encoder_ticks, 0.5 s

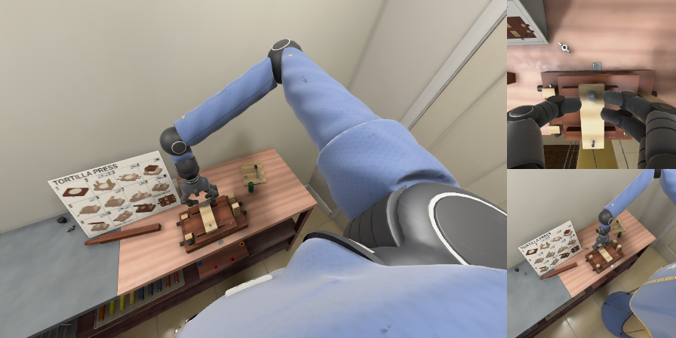R joints 94 24 -114 118 -68 -8 -78, 597 -37 1006, 1 0 -100, -17 -99 -1, 30, tips 0 -27 159, 15 26 160, -15 26 160. Torso joints 894. Base. Head -30 49. Camera 126 -44 1707, 57 -33 -76, -50 -87 0
3123,2320,751,3396,1270,1962,1162,30,0,-27,159,15,26,160,-15,26,160,894,0,0,2048,1709,2602

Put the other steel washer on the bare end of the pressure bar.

3139,2410,728,3384,1279,1976,1088,28,0,-27,159,15,25,160,-15,25,160,894,0,0,2048,1709,2602
